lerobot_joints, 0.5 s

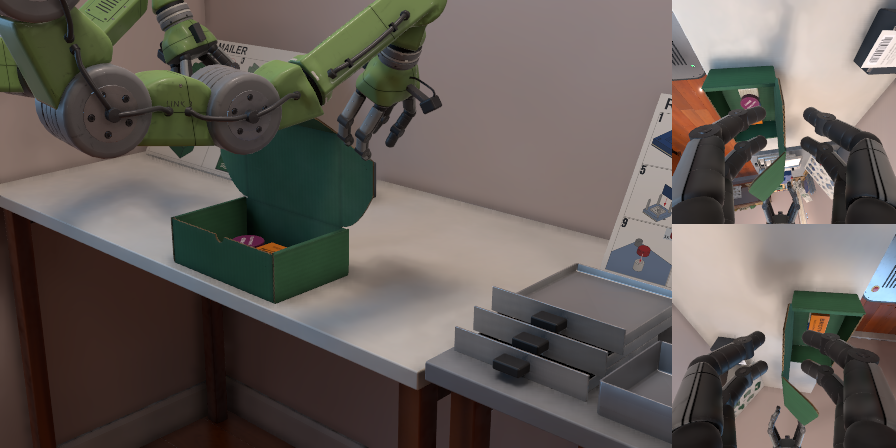R joints 11 22 47 49 153 146 -58, 630 -181 1020, 15 46 -88, -99 0 -17, 38, tips 18 -27 147, 18 27 146, -18 27 147, -18 -27 147. L joints 11 25 42 53 151 148 -60, 632 183 1021, 15 -46 -88, 99 0 17, 38, tips 19 27 146, 18 -27 147, -18 -27 147, -18 27 146. Torso joints 721. Base. Camera -416 -1129 1373, 68 66 -33, 70 -72 -1
{"right_j1.pos": 10.9, "right_j2.pos": 22.5, "right_j3.pos": 47.0, "right_j4.pos": 49.4, "right_j5.pos": 152.6, "right_j6.pos": 145.6, "right_j7.pos": -57.8, "right_grip.pos": 30, "right_thumb_x.pos": 18.5, "right_thumb_y.pos": -27.0, "right_thumb_z.pos": 146.9, "right_index_x.pos": 18.4, "right_index_y.pos": 27.1, "right_index_z.pos": 146.4, "right_middle_x.pos": -18.4, "right_middle_y.pos": 27.0, "right_middle_z.pos": 146.6, "right_ring_x.pos": -18.4, "right_ring_y.pos": -27.0, "right_ring_z.pos": 146.6, "left_j1.pos": 11.1, "left_j2.pos": 25.1, "left_j3.pos": 41.7, "left_j4.pos": 53.2, "left_j5.pos": 150.5, "left_j6.pos": 148.5, "left_j7.pos": -60.1, "left_grip.pos": 30, "left_thumb_x.pos": 18.6, "left_thumb_y.pos": 27.4, "left_thumb_z.pos": 146.2, "left_index_x.pos": 18.4, "left_index_y.pos": -27.0, "left_index_z.pos": 146.5, "left_middle_x.pos": -18.4, "left_middle_y.pos": -27.0, "left_middle_z.pos": 146.7, "left_ring_x.pos": -18.4, "left_ring_y.pos": 27.4, "left_ring_z.pos": 146.5, "t1.pos": 720.8, "forward.pos": 0.0, "left.pos": 0.0, "turn_left.pos": 0.0}

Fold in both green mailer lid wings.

{"right_j1.pos": 10.7, "right_j2.pos": 22.5, "right_j3.pos": 46.6, "right_j4.pos": 49.6, "right_j5.pos": 152.9, "right_j6.pos": 145.0, "right_j7.pos": -57.3, "right_grip.pos": 30, "right_thumb_x.pos": 18.5, "right_thumb_y.pos": -27.1, "right_thumb_z.pos": 146.9, "right_index_x.pos": 18.4, "right_index_y.pos": 26.5, "right_index_z.pos": 146.8, "right_middle_x.pos": -18.4, "right_middle_y.pos": 27.2, "right_middle_z.pos": 146.6, "right_ring_x.pos": -18.4, "right_ring_y.pos": -27.1, "right_ring_z.pos": 146.5, "left_j1.pos": 11.1, "left_j2.pos": 25.4, "left_j3.pos": 41.1, "left_j4.pos": 53.2, "left_j5.pos": 151.0, "left_j6.pos": 147.8, "left_j7.pos": -59.7, "left_grip.pos": 31, "left_thumb_x.pos": 18.6, "left_thumb_y.pos": 27.4, "left_thumb_z.pos": 146.2, "left_index_x.pos": 18.4, "left_index_y.pos": -26.9, "left_index_z.pos": 146.6, "left_middle_x.pos": -18.4, "left_middle_y.pos": -27.5, "left_middle_z.pos": 146.5, "left_ring_x.pos": -18.4, "left_ring_y.pos": 27.5, "left_ring_z.pos": 146.7, "t1.pos": 720.7, "forward.pos": 0.1, "left.pos": 0.0, "turn_left.pos": 0.0}
